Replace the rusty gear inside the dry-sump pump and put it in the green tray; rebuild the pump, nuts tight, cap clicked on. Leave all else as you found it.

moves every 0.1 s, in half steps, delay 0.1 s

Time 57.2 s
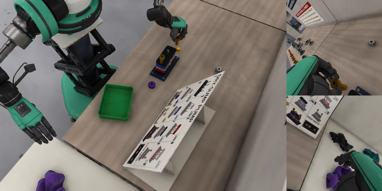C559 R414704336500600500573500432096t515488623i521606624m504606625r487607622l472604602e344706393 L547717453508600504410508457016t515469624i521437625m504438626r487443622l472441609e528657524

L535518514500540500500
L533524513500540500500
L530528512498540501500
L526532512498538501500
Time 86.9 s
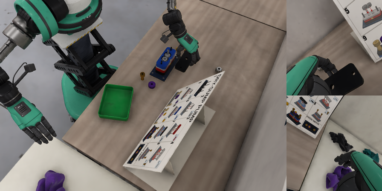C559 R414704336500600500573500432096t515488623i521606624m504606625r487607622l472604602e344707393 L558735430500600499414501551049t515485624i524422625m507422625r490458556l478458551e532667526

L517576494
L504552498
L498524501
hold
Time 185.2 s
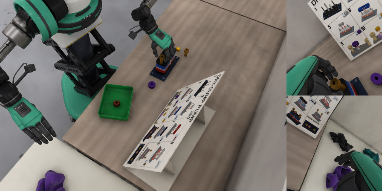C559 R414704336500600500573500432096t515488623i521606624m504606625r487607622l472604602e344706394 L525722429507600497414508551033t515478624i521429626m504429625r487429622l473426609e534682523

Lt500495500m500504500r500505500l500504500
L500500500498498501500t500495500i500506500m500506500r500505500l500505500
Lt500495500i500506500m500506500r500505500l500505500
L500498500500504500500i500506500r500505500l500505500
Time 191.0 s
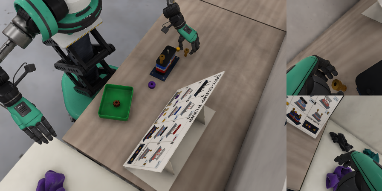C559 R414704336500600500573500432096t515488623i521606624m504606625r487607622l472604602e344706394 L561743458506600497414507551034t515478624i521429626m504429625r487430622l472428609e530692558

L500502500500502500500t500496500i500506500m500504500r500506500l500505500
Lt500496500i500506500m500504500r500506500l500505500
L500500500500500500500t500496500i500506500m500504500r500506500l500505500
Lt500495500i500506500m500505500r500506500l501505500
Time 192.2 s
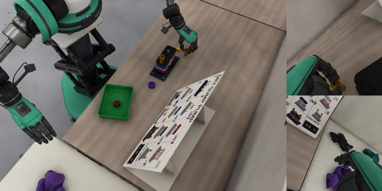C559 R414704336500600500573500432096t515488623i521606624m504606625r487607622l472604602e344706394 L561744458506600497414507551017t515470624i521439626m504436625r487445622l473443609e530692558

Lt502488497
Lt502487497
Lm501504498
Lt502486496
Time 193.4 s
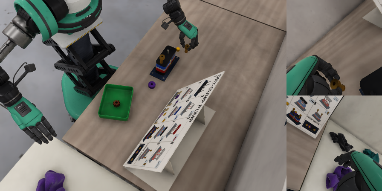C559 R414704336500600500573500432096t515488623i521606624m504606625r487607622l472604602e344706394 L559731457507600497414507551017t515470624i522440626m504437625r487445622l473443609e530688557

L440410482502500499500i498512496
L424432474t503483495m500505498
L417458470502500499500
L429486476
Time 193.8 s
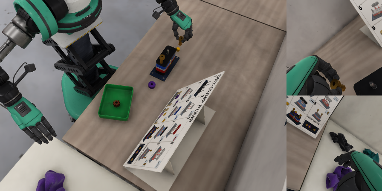C559 R414704336500600500573500432096t515488623i521606624m504606625r487607622l472604602e344706394 L545717452507600497414508551017t515470625i521439626m504437625r487445622l473443609e532685551

L450504484
L474508492
L490504498
hold
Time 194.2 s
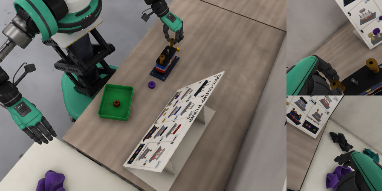C559 R414704336500600500573500432096t515488623i521606624m504606625r487607622l472604602e344706394 L538718450507600498414507551017t515470625i521439626m504438625r487445622l473443609e533685547

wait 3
L500500500497500499500
L502500499495500498500
L500504500495500498500
L500508500e498496505
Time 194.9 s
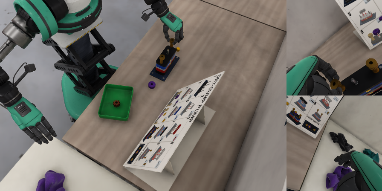C559 R414704336500600500573500432096t515488623i521606624m504606625r487607622l472604602e344706394 L538718450508600496414509551017t515470625i521439626m504438625r487445622l473443609e533685548

L500512500
L500510500
L498512501t501483495
L501510502
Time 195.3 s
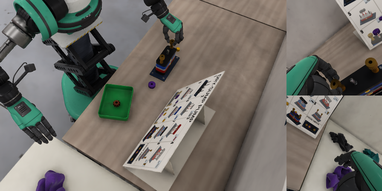C559 R414704336500600500573500432096t515488623i521606624m504606625r487607622l472604602e344706394 L538721450508600495414509551017t515470625i521439626m504438625r487445622l473443609e533685549

L501506502
L500498500
hold
hold
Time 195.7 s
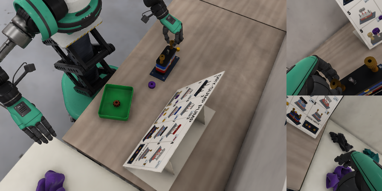C559 R414704336500600500573500432096t515488623i521606624m504606625r487607622l472604602e344706394 L538721450508600495414509551017t515469624i521439626m504437625r487445622l473443609e533685549

hold
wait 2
L499500503500546500500
L497502504500592500500
L498502505500612500500
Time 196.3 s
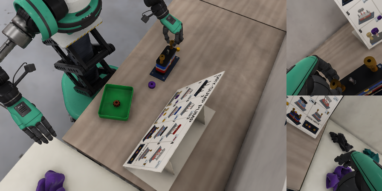C559 R414704336500600500573500432096t515488623i521606624m504606625r487607622l472604602e344706394 L538721450507600494426509566017t515470624i521439626m504437625r487445622l473443609e530686556

L498502505499606503500
L499502503498578501500
L500502500498540501500i500514495
hold
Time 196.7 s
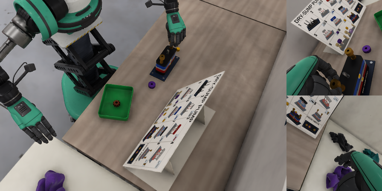C559 R414704336500600500573500432096t515488623i521606624m504606625r487607622l472604602e344706394 L538721451503600491478509597016t515469624i521439626m504437625r487445622l473443609e528687563

hold
Lt502484495i499512495
Lt501492498i499506498m500502499
L498502501500502500500t501500500i500499500m500499500
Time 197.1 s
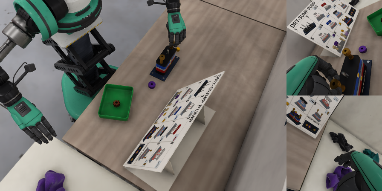C559 R414704336500600500573500432096t515488623i521606624m504606625r487607622l472604602e344706394 L538721451502600491480509598016t515470624i522440626m504437625r487445622l473443609e528688562

Lt500501500r500499500l500499500
L498502501500494500500t500501500i500498500m500498500r500498500l500498500
L499502498500468500500t500502500i500498500m500498500r500497500l500497500
L499502498500440500500t500503500i500497500m500496500r500496500l500496500e505490491
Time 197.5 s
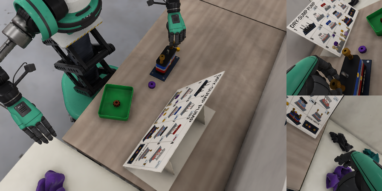C559 R414704336500600500573500432096t515488623i521606624m504606625r487607622l472604602e344706394 L538721451502600491477509597020t514472625i522438626m504435625r487444622l473442609e528688562

L499500498500424500500t501508499i500489499m500492500r500488500l501490500
L501496497499418498500t501506499i499491499m500494500r501490499l500490501
L503496496499418498500t501503500i499494500m500497500r500490499l500490500
L503496496499424498500r500494500l500493500
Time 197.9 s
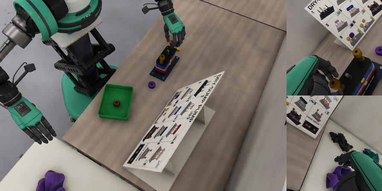C559 R414704336500600500573500432096t515488623i521606624m504606625r487607622l472604602e344706394 L538722450506600493432509573035t515478624i521429625m504428625r488433621l473432609e531686555

L506496499504450503500
L507496506509478509500i500501500l500498500
L512496530
L510498549
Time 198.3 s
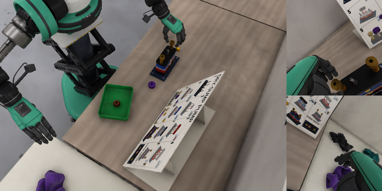C559 R414704336500600500573500432096t515488623i521606624m504606625r487607622l472604602e344706394 L539721451504600498414505551034t515478624i521428626m504428625r487429622l473426609e532686550

L493500541
L470500512
L459500479e509490472
L463500460
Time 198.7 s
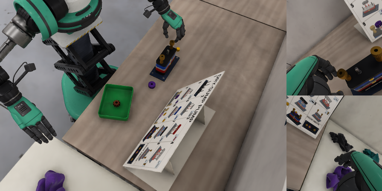C559 R414704336500600500573500432096t515488623i521606624m504606625r487607622l472604602e344706394 L537721457504600498414504550035t515478624i520427626m504428625r487429622l473426609e531685553

L461500445
L463502445i502513498
L475500448i501512498m502508499
L497500457i500503499m502512498
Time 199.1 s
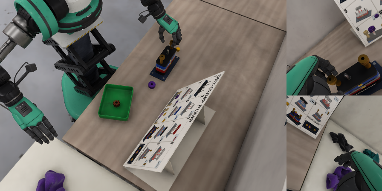C559 R414704336500600500573500432096t515488623i521606624m504606625r487607622l472604602e344706394 L532721448504600498413505550037t515478624i521429625m503422626r486421623l473426609e534684542

L528500493i500499500m501505499r502509498
L549500534i500497501m500501500
L549500570m499499501r500501500
L529500579
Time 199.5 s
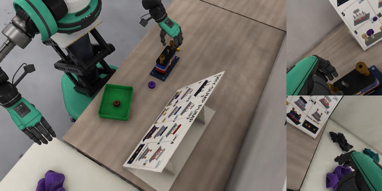C559 R414704336500600500573500432096t515488623i521606624m504606625r487607622l472604602e344706394 L538721448504600498414504551033t515478624i521429625m504430625r488429621l473426609e533685548

L496500553m500499500
L469500515r500499500
L459500479e509490472
L463500460
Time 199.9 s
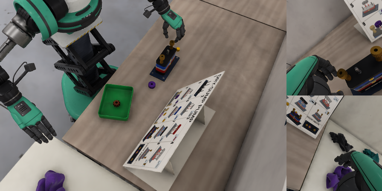C559 R414704336500600500573500432096t515488623i521606624m504606625r487607622l472604602e344706394 L537721457504600498414504550035t515478624i520426626m504429625r487429622l473426609e531685554

L461500445i501507499
L462500443i501514499
L476500445i500513499
L497500457i501503500m501512498
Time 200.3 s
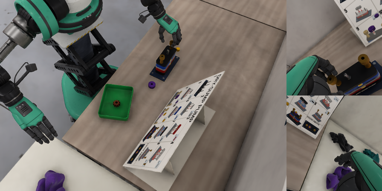C559 R414704336500600500573500432096t515488623i521606624m504606625r487607622l472604602e344706394 L532721448504600498413505550037t515478624i521430625m504422626r486421623l473426609e534684542

L528500493i500498500m500505499r502509499
L548500535m500501500
L549500570m500499500r500501500
L529500579i500499500m500498500
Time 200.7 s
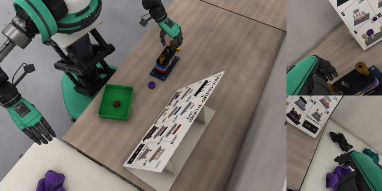C559 R414704336500600500573500432096t515488623i521606624m504606625r487607622l472604602e344706394 L538721448504600498414504551033t515478624i521429625m504430625r488429622l473426609e533686548

L496500553
L471500514e496492511
L461500479
L463500460
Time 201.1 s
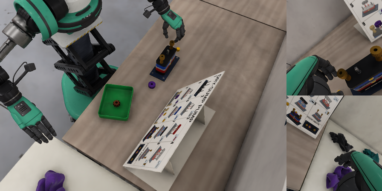C559 R414704336500600500573500432096t515488623i521606624m504606625r487607622l472604602e344706394 L537721457504600498414504550035t515477624i520427626m504429625r488429622l473426609e531685554

L459502446i501506499
L463500445i502513499
L476500445i501513499m502508499
L497500457i501503500m501512498
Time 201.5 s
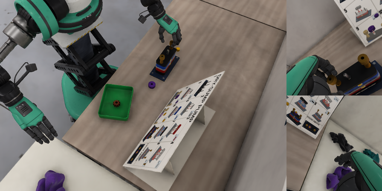C559 R414704336500600500573500432096t515488623i521606624m504606625r487607622l472604602e344706394 L533721448504600498413505550037t515477624i521429625m503422626r486421623l473426609e534685542

L529500502i500499500r502509499
L552498544m500501500r501505499
L543498548i500498500r500501500
Lm500498500r500499500
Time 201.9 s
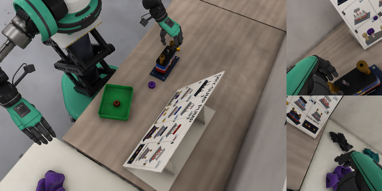C559 R414704336500600500573500432096t515488623i521606624m504606625r487607622l472604602e344706394 L538721449504600498414504551033t515478624i521430625m504430625r488430621l473426609e533686548

L501500502m500499500
hold
hold
hold
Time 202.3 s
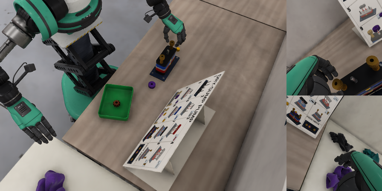C559 R414704336500600500573500432096t515488623i521606624m504606625r487607622l472604602e344706394 L539721450504600498414504551034t515477624i521429625m504429625r488429622l473426609e533686548

hold
L501500502
hold
hold
hold
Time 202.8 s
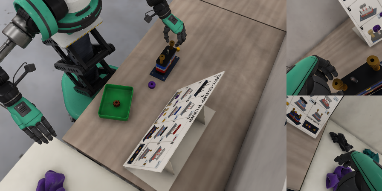C559 R414704336500600500573500432096t515488623i521606624m504606625r487607622l472604602e344706394 L539721451504600498414504551034t515477624i521429625m504429625r488429622l473426609e533686548

L506500526501500502500
L508500545
L492500539
L470500512e497492504
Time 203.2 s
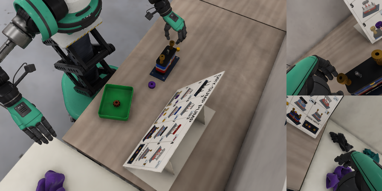C559 R414704336500600500573500432096t515488623i521606624m504606625r487607622l472604602e344706394 L540722457503600498414503551034t515477624i521429625m504429625r488429622l473426609e531686555

L460500481
L461500461
L459500446
L462500443i501514499
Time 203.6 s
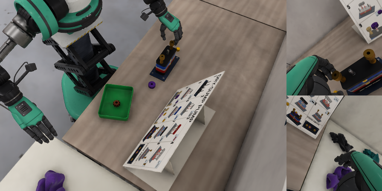C559 R415704336500600500573500432096t515488623i521606624m504606625r487607622l472604602e344706394 L535722452503600498413504549042t515477624i521421626m502421626r488429622l473426609e533685548

L476500445i500513499
L496500455i500503500m502512498
L528500493i500499500m500505499r501509499
L550500536i500497500m500501500e492496553
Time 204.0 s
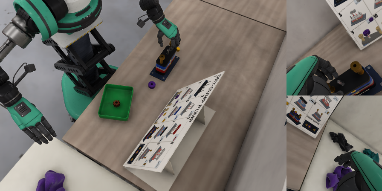C559 R413704336500600500573500432096t515488623i521606624m504606625r487607622l472604602e344706394 L533721444503600499414503551032t515478624i521431625m504430625r488428622l473426609e534685540

L549500570m500499500r500501500
L529500579r500499500
L496500553m500499500
L469500515
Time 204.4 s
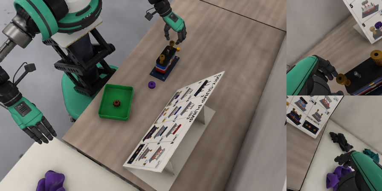C559 R414704336500600500573500432096t515488623i521606624m504606625r487607622l472604602e344706394 L540722457503600498414504551033t515477624i521429625m504429625r488429622l473426609e531685555

L459500479
L463500460
L461500445
L462500443i502513499
